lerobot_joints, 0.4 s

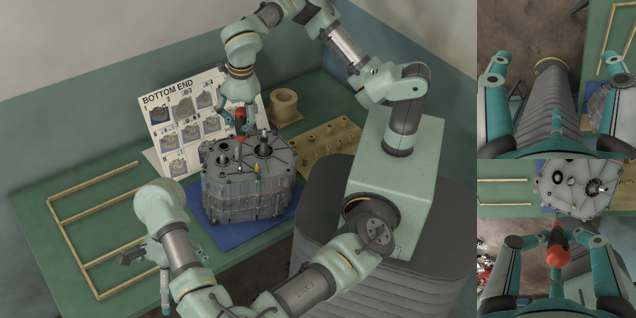R joints 126 21 -94 101 -93 113 20, 407 -49 403, 1 0 -100, -92 -39 -1, 25, tips 0 -19 146, 19 10 146, -19 10 146. L joints 117 67 -97 111 -120 128 -11, 409 369 312, 0 0 -100, 98 -19 0, 142, tips 0 82 146, 71 -41 147, -71 -41 147. Torso joints 351. Base. Camera 53 927 1295, 24 -67 -70, -94 -35 0
{"right_j1.pos": 126.0, "right_j2.pos": 20.9, "right_j3.pos": -94.1, "right_j4.pos": 101.0, "right_j5.pos": -92.9, "right_j6.pos": 112.8, "right_j7.pos": 20.0, "right_grip.pos": 18, "right_thumb_x.pos": 0.0, "right_thumb_y.pos": -18.8, "right_thumb_z.pos": 146.1, "right_index_x.pos": 19.2, "right_index_y.pos": 9.8, "right_index_z.pos": 146.4, "right_middle_x.pos": -18.9, "right_middle_y.pos": 10.2, "right_middle_z.pos": 146.4, "left_j1.pos": 116.8, "left_j2.pos": 66.9, "left_j3.pos": -96.8, "left_j4.pos": 111.3, "left_j5.pos": -119.6, "left_j6.pos": 128.2, "left_j7.pos": -11.3, "left_grip.pos": 100, "left_thumb_x.pos": 0.0, "left_thumb_y.pos": 81.7, "left_thumb_z.pos": 146.4, "left_index_x.pos": 70.6, "left_index_y.pos": -40.9, "left_index_z.pos": 146.8, "left_middle_x.pos": -71.4, "left_middle_y.pos": -41.3, "left_middle_z.pos": 146.8, "t1.pos": 351.1, "forward.pos": 0.0, "left.pos": 0.0, "turn_left.pos": 0.0}

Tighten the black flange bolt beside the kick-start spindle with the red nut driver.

{"right_j1.pos": 127.1, "right_j2.pos": 23.2, "right_j3.pos": -93.2, "right_j4.pos": 105.2, "right_j5.pos": -91.1, "right_j6.pos": 112.3, "right_j7.pos": -38.1, "right_grip.pos": 7, "right_thumb_x.pos": 0.0, "right_thumb_y.pos": -10.2, "right_thumb_z.pos": 142.7, "right_index_x.pos": 3.4, "right_index_y.pos": 3.5, "right_index_z.pos": 139.4, "right_middle_x.pos": -3.9, "right_middle_y.pos": 3.2, "right_middle_z.pos": 139.4, "left_j1.pos": 116.8, "left_j2.pos": 66.9, "left_j3.pos": -96.8, "left_j4.pos": 111.3, "left_j5.pos": -119.6, "left_j6.pos": 128.2, "left_j7.pos": -11.3, "left_grip.pos": 100, "left_thumb_x.pos": 0.0, "left_thumb_y.pos": 81.7, "left_thumb_z.pos": 146.8, "left_index_x.pos": 70.5, "left_index_y.pos": -40.8, "left_index_z.pos": 146.8, "left_middle_x.pos": -71.1, "left_middle_y.pos": -40.8, "left_middle_z.pos": 146.7, "t1.pos": 351.1, "forward.pos": 0.0, "left.pos": -0.1, "turn_left.pos": 0.0}
